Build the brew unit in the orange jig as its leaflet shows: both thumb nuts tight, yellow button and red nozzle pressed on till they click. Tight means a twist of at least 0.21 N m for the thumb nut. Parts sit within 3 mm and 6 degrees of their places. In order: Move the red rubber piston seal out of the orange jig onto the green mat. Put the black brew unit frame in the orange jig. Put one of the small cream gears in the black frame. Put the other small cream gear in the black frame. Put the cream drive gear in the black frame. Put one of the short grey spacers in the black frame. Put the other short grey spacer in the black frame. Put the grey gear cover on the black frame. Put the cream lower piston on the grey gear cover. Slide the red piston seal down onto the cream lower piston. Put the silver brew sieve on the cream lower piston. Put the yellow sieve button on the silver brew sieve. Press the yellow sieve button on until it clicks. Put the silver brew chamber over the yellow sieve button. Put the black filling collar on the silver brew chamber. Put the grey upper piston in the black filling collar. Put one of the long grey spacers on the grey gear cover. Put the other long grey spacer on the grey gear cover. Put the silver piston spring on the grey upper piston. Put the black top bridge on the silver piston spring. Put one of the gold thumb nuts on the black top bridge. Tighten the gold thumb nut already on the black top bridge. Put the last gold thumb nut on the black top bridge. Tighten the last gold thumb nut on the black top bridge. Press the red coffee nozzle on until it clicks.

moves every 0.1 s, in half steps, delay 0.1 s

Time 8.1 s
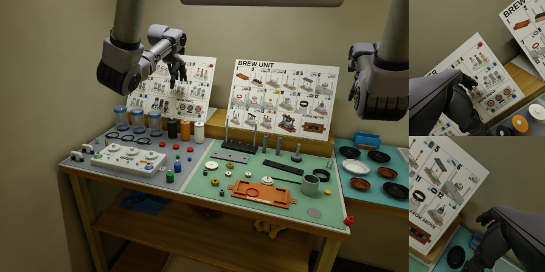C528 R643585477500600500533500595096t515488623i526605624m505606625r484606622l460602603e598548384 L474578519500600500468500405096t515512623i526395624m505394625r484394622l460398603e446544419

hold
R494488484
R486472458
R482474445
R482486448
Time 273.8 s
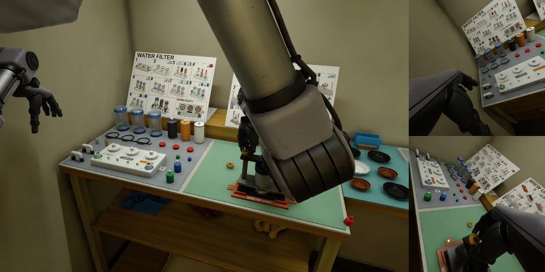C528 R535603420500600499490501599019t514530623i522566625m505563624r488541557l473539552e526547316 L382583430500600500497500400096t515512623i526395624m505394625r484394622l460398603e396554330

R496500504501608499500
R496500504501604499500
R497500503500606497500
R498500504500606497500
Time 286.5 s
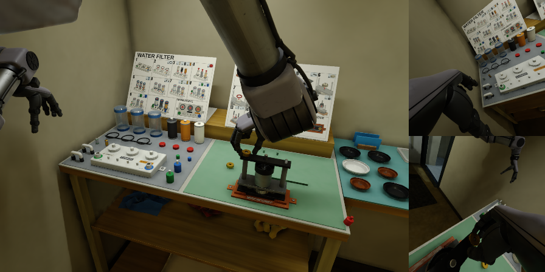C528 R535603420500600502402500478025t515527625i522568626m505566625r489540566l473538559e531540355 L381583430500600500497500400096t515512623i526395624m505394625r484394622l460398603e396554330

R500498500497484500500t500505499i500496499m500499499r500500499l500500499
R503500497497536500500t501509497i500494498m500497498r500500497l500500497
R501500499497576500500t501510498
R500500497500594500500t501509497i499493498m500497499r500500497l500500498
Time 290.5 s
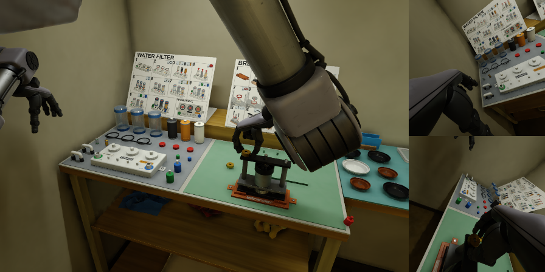C528 R535603420500600500422500563031t515524624i523570625m505569625r489540566l473538559e540540329 L382583430500600500497500400096t515512623i526395624m505394625r484394622l460398603e396554330

Rr500500501
hold
R500502500t500501500i500499500m500498500
Rt500504500i500496500m500495500
Rm500495500
Rt500504500i500496500m500495500
Rt500503500i500501500m500495500
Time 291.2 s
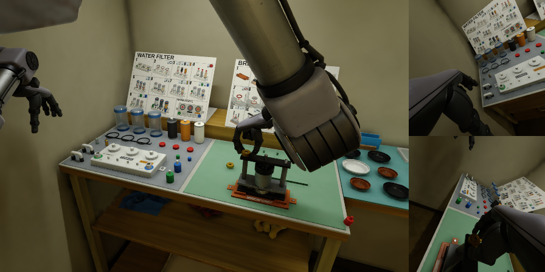C528 R535604420500600500422500563023t515527624i522567625m505565626r489540566l473538559e540540329 L381583430500600500497500400096t515512623i526395624m505394625r484394622l460398603e396554330

Rt501505499i500497499m500497498
Rt502520494i499490497m500491495r500500498l500500498
Rt503527490i499486496m500487494r500500497
R500500500500502500500t502525491r500500497l500500497
R500498500500516500500t502525490i499486496m500486494r500500497
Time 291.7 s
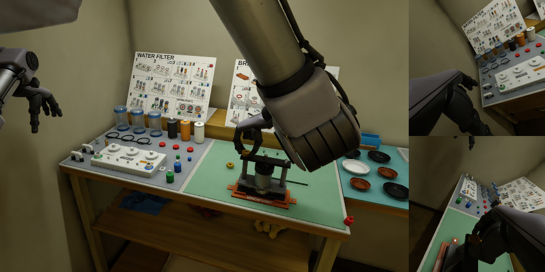C528 R535604420500600500423500563019t515530624i522565625m505563625r489540563l473538557e540540329 L382583430500600500497500400096t515512623i526395624m505394625r484394622l460398603e396554330

R500498500500532500500t503526490r500500497l500500498
R500500500500540500500t504527490i499485496r500500497l500500498
R501500501500542500500t505527489i499485495m500486494r500501497l500500498
R500500500500542500500t505528489r500501497l500501498
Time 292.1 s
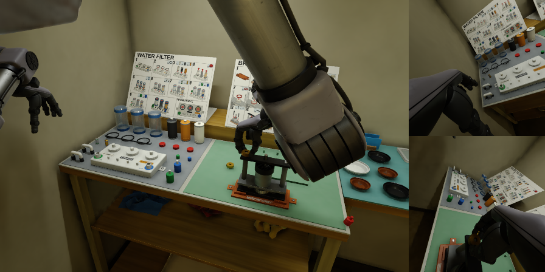C528 R535604420500600500443500582019t513530624i522565625m505562625r489541559l473538554e538541323 L381583430500600500497500400096t515512623i526395624m505394625r484394622l460398603e396554330

R499500501500538500500t506529488i499484495m500486494l500501498
R499498501501524499500t506530488r500501498l500501498
hold
Rt508533485i499483494m500484493r500501499l500501499
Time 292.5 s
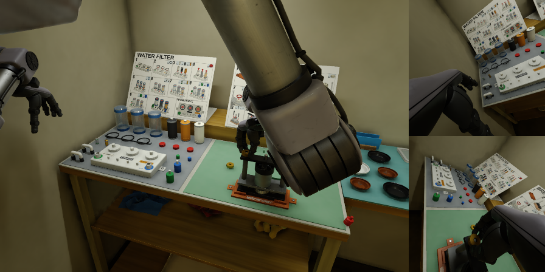C528 R535604420500600500459500591018t512530624i522564625m505562625r488542556l473539552e535543319 L381583430500600500497500400096t515512623i526395624m505394625r484394622l460398603e396554330

Rt509536483i499482493m500484492r500501499
Rl500501499
Rm500484492
R500500500500508500500
R500500500500522500500
R499498501500530500500
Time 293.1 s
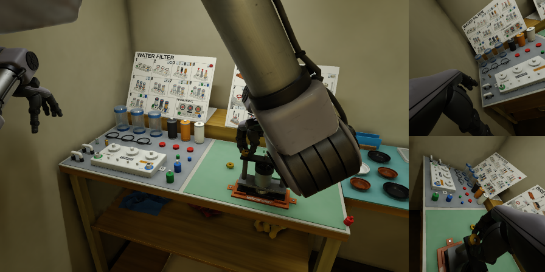C528 R535604420500600500463500593017t512531624i522564625m505561625r488543555l472540551e534544318 L382583430500600500497500400096t515512623i526395624m505394625r484394622l460398603e396554330

R499500501500532500500
R499500501500526500500
Rt510535483i498481493
hold
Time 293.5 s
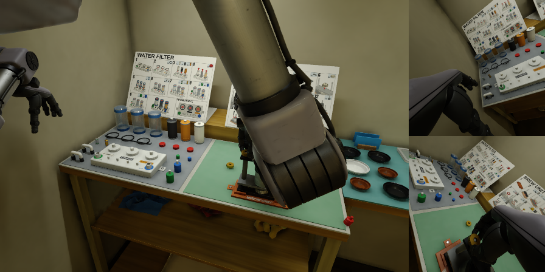C528 R535604420500600500482500598017t512531623i522564625m505561625r488543555l472540551e530546317 L382583430500600500497500400096t515512623i526395624m505394625r484394622l460398603e396554330

hold
R499498501500514500500
R499498501500528500500
R499500501500534500500
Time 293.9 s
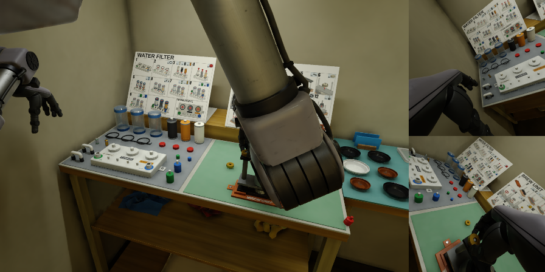C528 R535604420500600500489500599017t513531624i522564625m505561625r488543555l472540551e527547316 L382583430500600500497500400096t515512623i526395624m505394625r484394622l460398603e396554330

R499500501500532500500
R497498503500520500500
Rt511535483m500485493
hold
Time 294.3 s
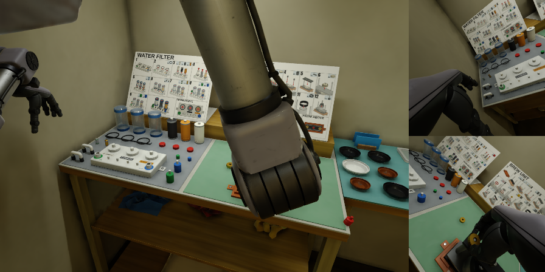C528 R535604420500600500506500600017t513531623i522564625m505561625r488543555l472540551e523549315 L382583430500600500497500400096t515512623i526395624m505394625r484394622l460398603e396554330

hold
R499500501500514500500
R499500501500528500500
R497500503500534500500
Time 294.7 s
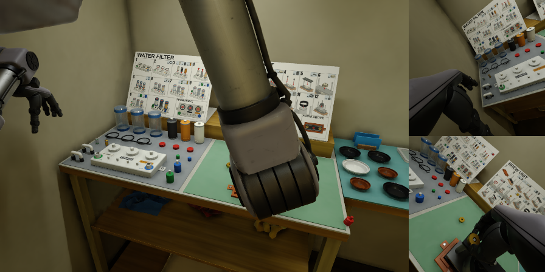C528 R535604420500600500513500599017t515531624i522565625m505560624r488543555l472540551e520550315 L382583430500600500497500400096t515512623i526395624m505394625r484394622l460398603e396554330

R497498503500532500500
R497498503500520500500
hold
hold
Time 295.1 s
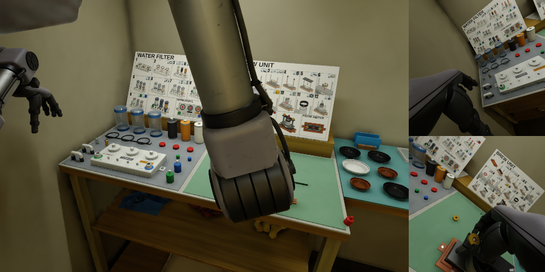C528 R535604420500600500530500595017t514531624i522564625m505560624r488543555l472540551e516551316 L382583430500600500497500400096t515512623i526395624m505394625r484394622l460398603e396554330

R497500503
R497500503500502500500
R497500503500514500500
R497500503500528500500
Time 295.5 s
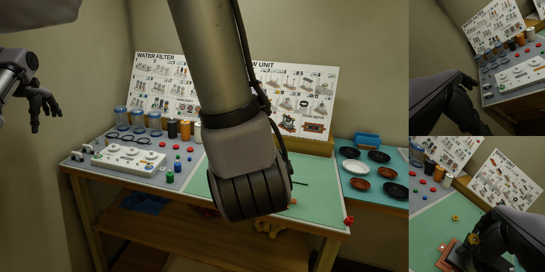C528 R535604420500600500534500594017t514531624i522564625m505560624r488543555l472540551e514552316 L382583430500600500497500400096t515512623i526395624m505394625r484394622l460398603e396554330

R497500503500532500500
R497500503500532500500
R497500503500522500500
R497500503
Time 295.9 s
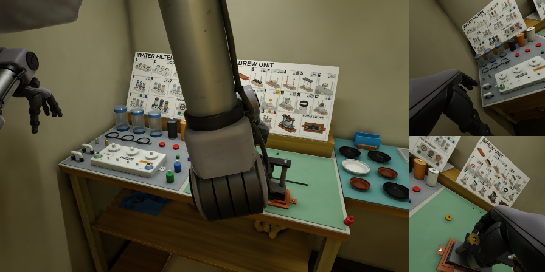C528 R535604420500600501552499585016t514531623i522564625m505560624r488543555l472540551e509553318 L382583430500600500497500400096t515512623i526395624m505394625r484394622l460398603e396554330

hold
hold
R499500501499514501500
R499500501499528501500
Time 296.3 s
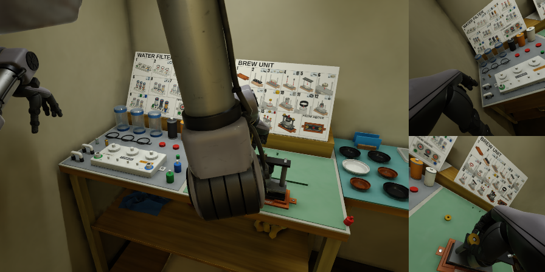C528 R535604420500600500556500583016t513531623i522564625m505560624r488543555l472540551e508554319 L382583430500600500497500400096t515512623i526395624m505394625r484394622l460398603e396554330

R497500503500534500500
R497500503500532500500
R497500503500520500500
Rt513535483
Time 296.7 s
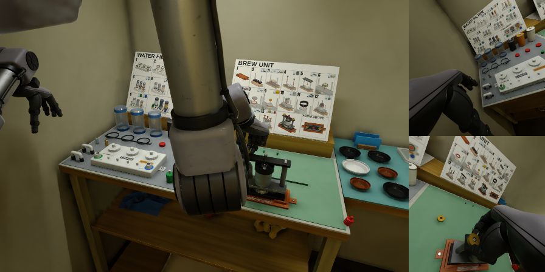C528 R535604420500600500571500571016t512531623i522564625m505561625r488543555l472540551e503555322 L382583430500600500497500400096t515512623i526395624m505394625r484394622l460398603e396554330

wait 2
Rt508519494i499490497m500493497
R497500503499496501500t499500500i500499500m500499500
R497500503499460501500t500499500i500501500m500501500
R499502501500420500500
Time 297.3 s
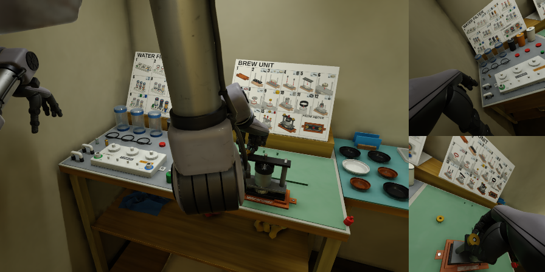C528 R534604420500600500567500574019t510529624i522565625m505562625r488543555l472540551e506554320 L382583430500600500497500400096t515512623i526395624m505394625r484394622l460398603e396554330

R501502499500400500500t501501500i500501500m500501500
R500498500500404500500t501501500i500501500m500501500
R500498500501438501500t500498499i500505500m500505500r500500501
R500498500t502496500m500507500r500498505l500499504
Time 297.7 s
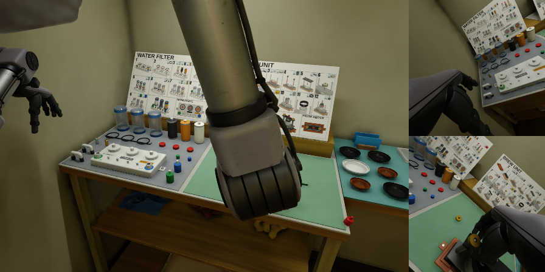C528 R535604420501600500503500600025t511526624i522568625m505565625r488543556l472540551e523549316 L382583430500600500497500400096t515512623i526395624m505394625r484394622l460398603e396554330

Rt503496500m500505500r500497506l500499505
Rt503501501i500498500m500498500r500498509l501498508
Rt502505500i500495500m500495500
Rt501505500m500495500
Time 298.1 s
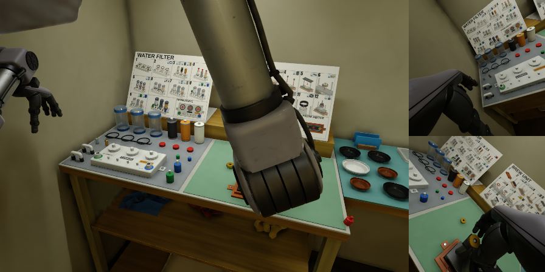C528 R535603420500600500502500600029t515525624i522569625m505567625r489540564l473538558e524548316 L381583430500600500497500400096t515512623i526395624m505394625r484394622l460398603e396554330

Rt501500500i500495500m500495500
Rt500499500i500495500m500495500
Ri500495500m500495500
Rt500508499i500497499m500497499
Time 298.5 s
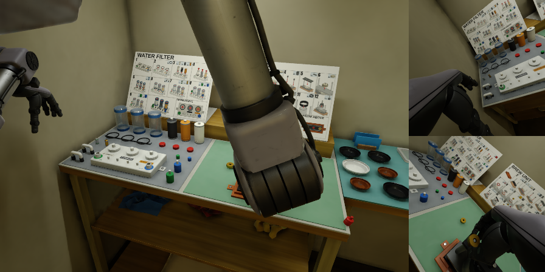C528 R535603420500600500502500600023t515525624i522564626m505562626r489540566l473537559e524548316 L382583430500600500497500400096t515512623i526395624m505394625r484394622l460398603e396554330

Rt502524493i499491497m500492496r500500497l500500498
Rt504536486i499485494m500486492
Rt505538483i499482493m500483491r500500497l500500497
Rt506537483i498480492m500481490r500500497
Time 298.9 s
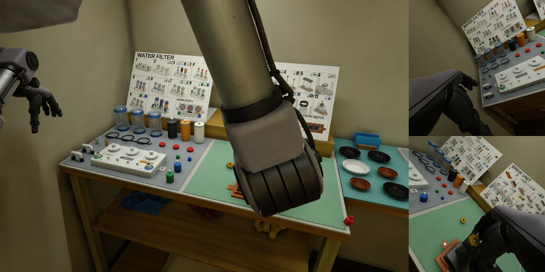C528 R535604420500600500502500600018t513529624i522563625m505561625r489540563l473537558e524548316 L382583430500600500497500400096t515512623i526395624m505394625r484394622l460398603e396554330

R500500500500508500500m500481491l500500498
R500500500500518500500t507537483r500500497l500500498
R499500501500522500500t508537483r500501497l500500498
R500500500500522500500
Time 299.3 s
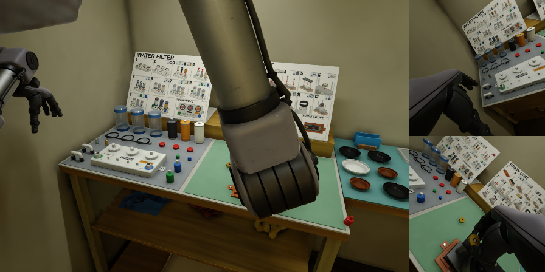C528 R535604420500600500510500599018t511529624i522563625m505561625r489540560l473537555e521549316 L381583430500600500497500400096t515512623i526395624m505394625r484394622l460398603e396554330

R500500500500522500500t510537483m500481490r500501497l500501498
R500500500500522500500
R500500500500522500500
R500500500499522499500t513537483m500480490r500501499l500501498
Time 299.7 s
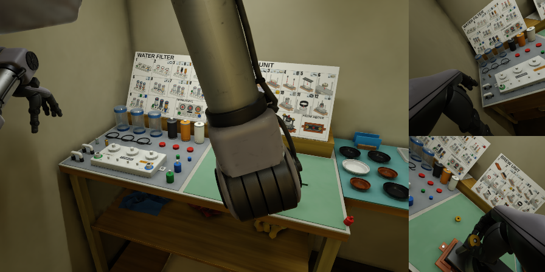C528 R534604420500600500526500597018t509529624i522562625m505562625r488541556l473538553e517551316 L381583430500600500497500400096t515512623i526395624m505394625r484394622l460398603e396554330

R500500500499524499500
R500500500500524500500t515537483l500501499
R500500500500524500500
R499500501500522500500
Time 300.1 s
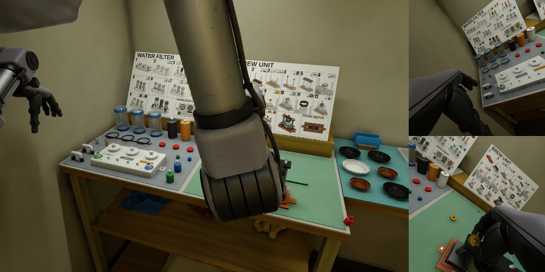C528 R535604420500600500541500591018t510529624i522562625m505561625r488542556l472539551e512553317 L382583430500600500497500400096t515512623i526395624m505394625r484394622l460398603e396554330

R499500501500514500500
Rt515538482r500501500l500501500
hold
hold
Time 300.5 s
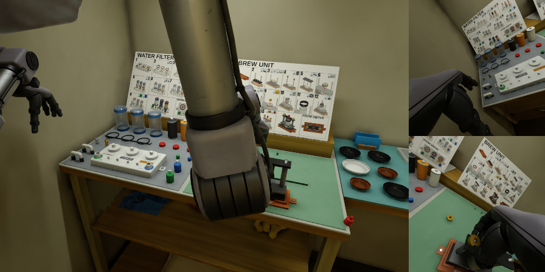C528 R534604420500600500548500588018t517529624i522561625m505562625r488543556l472540551e510553318 L381583430500600500497500400096t515512623i526395624m505394625r484394622l460398603e396554330

Rt505529489i499486495m500485493
R500500500500496500500t501510498i500495499m500495498
R501500499500466500500t499500500i500501500m500501500
R501500499500434500500t500499500
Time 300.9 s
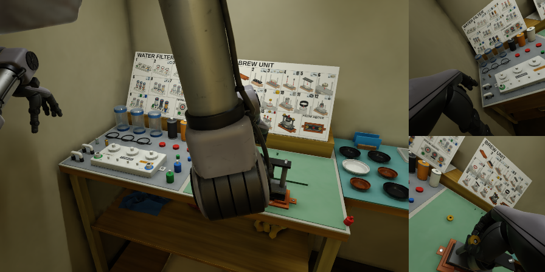C528 R534604420500600500543500590019t517528625i522562625m505562626r488543556l472540551e513552317 L381583430500600500497500400096t515512623i526395624m505394625r484394622l460398603e396554330

R503500497499418501500i500501500
R501500499500420500500t499500500m500501500
R501498499500450500500t499498500i500502500m500503500
R500500500500482503500t499495500i501506500m500507500r500498503l500499502
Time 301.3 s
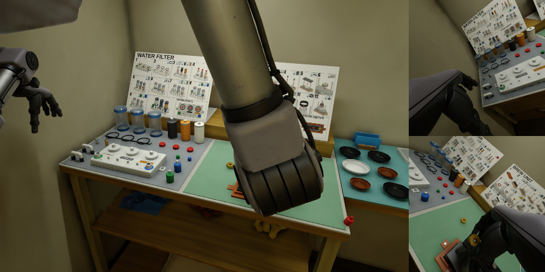C528 R535604420501600500489500599023t517526625i522565626m505563626r488543556l472540551e528547316 L382583430500600500497500400096t515512623i526395624m505394625r484394622l460398603e396554330

Rt498497500i501507500r500499505l501498505
R500500500t498504500i500498500m500497500r500497510l501497508
Rt498507500
Rt499507500i499494500m500494500
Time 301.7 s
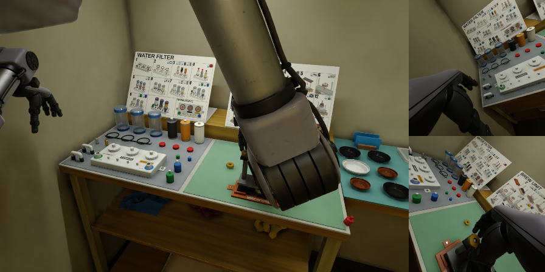C528 R535604420500600500486500599027t515525625i522568626m505566626r489540564l473537558e529546317 L382583430500600500497500400096t515512623i526395624m505394625r484394622l460398603e396554330

Rt500501500i499494500m500494500r500500501
Ri500499500m500494500
Rt501516496i499493498m500494497r500500499l500501499
Rt503531488i499487495m500489493r500500497l500500498
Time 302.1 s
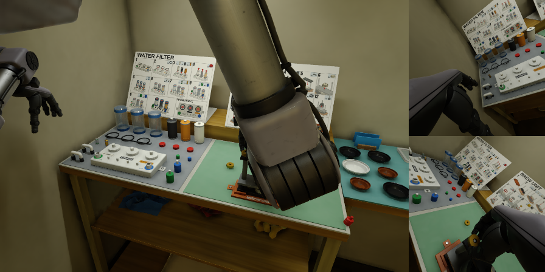C528 R535604420500600500486500599022t515526625i522564626m505561626r489540566l473537559e529546317 L381583430500600500497500400096t515512623i526395624m505394625r484394622l460398603e396554330

Rt503533487i499485495m500488493l500500497
R500498500501502499500t503528489i499486495r500500497
R499498501501510499500t504529489i499484495r500500497l500500498
R499500501500516500500t504532486i499482493m500486493r500500497l500500498
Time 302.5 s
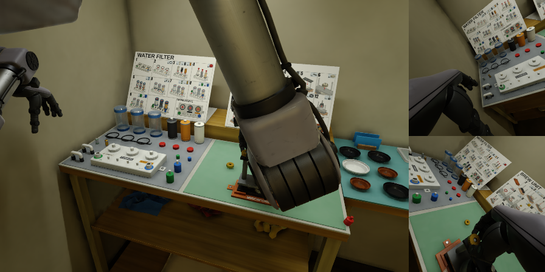C528 R535604420500600500488500599018t514530624i522564626m505561625r489540563l473537556e528547316 L382583430500600500497500400096t515512623i526395624m505394625r484394622l460398603e396554330

R499498501500520500500t505534485i499481493m500484492r500500497l500500498
R499498501500522500500t506537482i498480492m500483491r500501497l500500498
R501498501500522500500r500501497l500501498
R501498501500522500500t509537482l500501498
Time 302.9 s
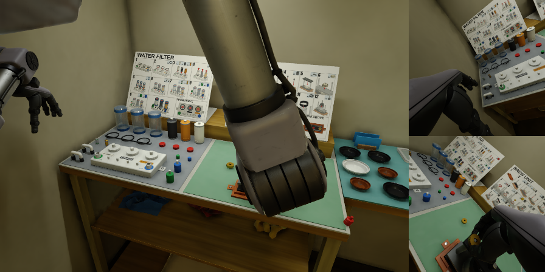C528 R534604420500600500503500600017t512530624i522563625m505562625r488541559l473537554e523548316 L381583430500600500497500400096t515512623i526395624m505394625r484394622l460398603e396554330

R501498501500522500500m500482491r500501498
R501498501499522499500
R501498501499522499500t511536483r500501499l500501499
R501498501500522500500
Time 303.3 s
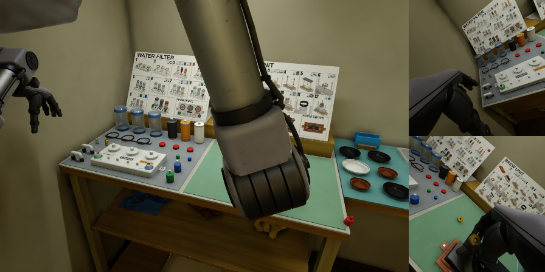C528 R534604420500600500519500598017t509531624i522563625m505562625r488542556l473538552e519550316 L381583430500600500497500400096t515512623i526395624m505394625r484394622l460398603e396554330

R500498500500522500500t513537483r500501500l500501499
R500498500500522500500
R500498500500514500500t515537482l500501499
hold
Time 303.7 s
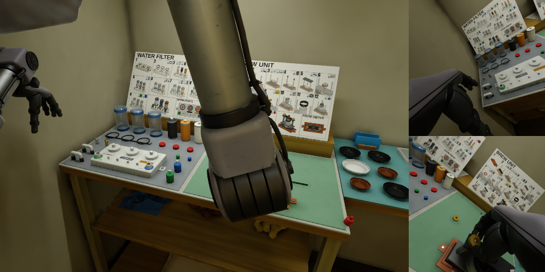C528 R534604420499600500533500594017t508531624i522562625m505562625r488543556l472540551e515552316 L381583430500600500497500400096t515512623i526395624m505394625r484394622l460398603e396554330

hold
Rt517537482
hold
hold
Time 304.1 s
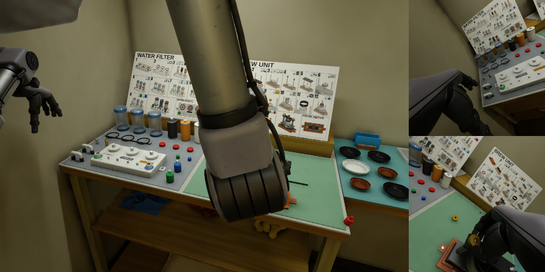C528 R535604420500600500533500594017t510530624i522563625m505562625r488543556l472540550e515552316 L382583430500600500497500400096t515512623i526395624m505394625r484394622l460398603e396554330

R499496501
Rt517538482
hold
hold
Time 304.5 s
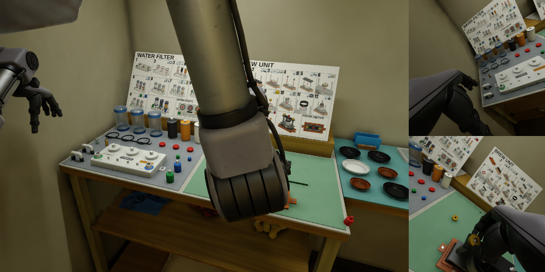C528 R535604420500600500533500594017t511530624i522563625m505562625r488543556l472540550e515552316 L382583430500600500497500400096t515512623i526395624m505394625r484394622l460398603e396554330

Rt509521493i499490497m500490496
R499498501500500500500t499500500i500499500m500500501
R499498501500482500500i500501500m500501500
R500498500500466500500t501500500
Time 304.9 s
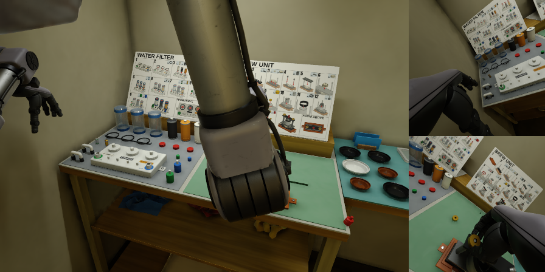C528 R534604420500600500527500596021t509528624i522564625m505563626r488543556l472540550e517551316 L381583430500600500497500400096t515512623i526395624m505394625r484394622l460398603e396554330

R501498499500474500500t501500499m500501499
R500498500i500501500m500501500
Rt501496500i500505500m500505500
Rt506500501i500499500m500498500r500497510l501497509
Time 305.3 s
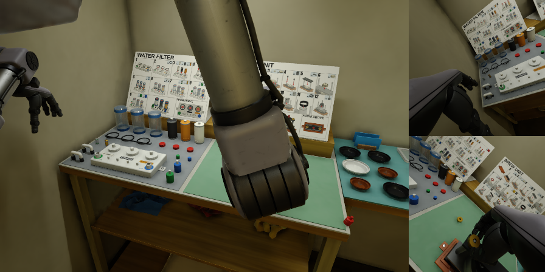C528 R534603420500600500515500599024t510526624i522566625m505565625r488543556l472540550e520550316 L381583430500600500497500400096t515512623i526395624m505394625r484394622l460398603e396554330

Ri500495500m500495500
Rt503501500i500495500m500495500
Rm500500499
Rt502517496i500494498m500494497r500501499l500501499
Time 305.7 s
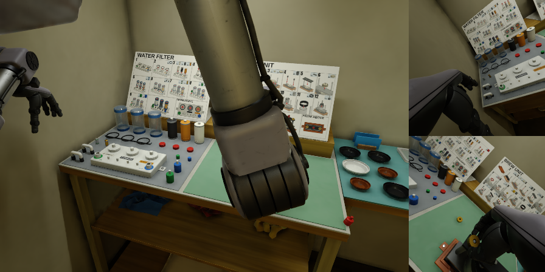C528 R534603420500600500516500599022t514526624i522564626m505563625r489540566l473537559e520550316 L382583430500600500497500400096t515512623i526395624m505394625r484394622l460398603e396554330

Rt503531489i499487495m500487494r500500497l500500498
Rt505540482i498481492m500482491r500500497l500500497
R500500500500508500500t506538483r500500497
R500500500500518500500r500500497l500500498
R499500501500522500500r500500497l500500498
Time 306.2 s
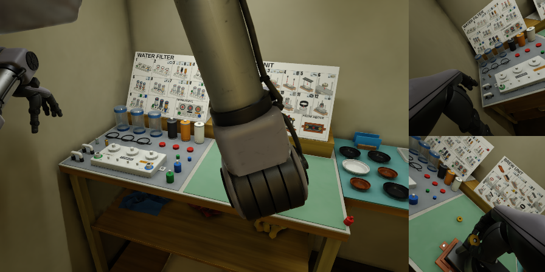C528 R534603420500600500520500598018t512530624i522563625m505561624r489540562l473537556e518550316 L381583430500600500497500400096t515512623i526395624m505394625r484394622l460398603e396554330

R500500500500522500500m500482492r500500497l500500498
R501500501500522500500
R501500501499522499500t510537483m500482491r500501497l500501498
R500500500499522499500
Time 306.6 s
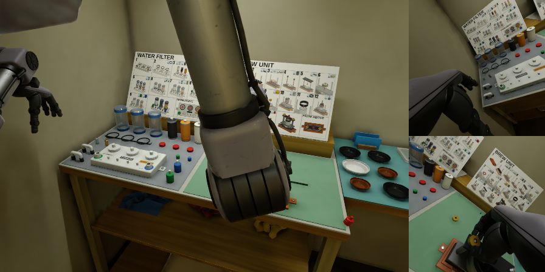C528 R534603420499600500535500594018t509529624i522562625m505562625r489540559l473537554e513552317 L381583430500600500497500400096t515512623i526395624m505394625r484394622l460398603e396554330

R500500500500522500500t513538483m500481491l500501498
R503500500500522500500r500501499
R501500499500524500500
R501500499500524500500t516538482r500502499l500501499
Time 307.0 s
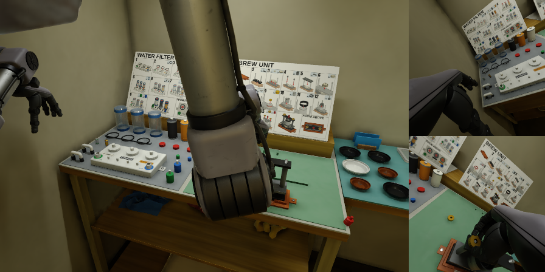C528 R534603420500600500549500587017t507529624i522561624m505562625r488542556l473539552e509553318 L381583430500600500497500400096t515512623i526395624m505394625r484394622l460398603e396554330

R501500499499522499500
R501500499499514499500
Rt515538482i499484494m500479489l500501500
hold
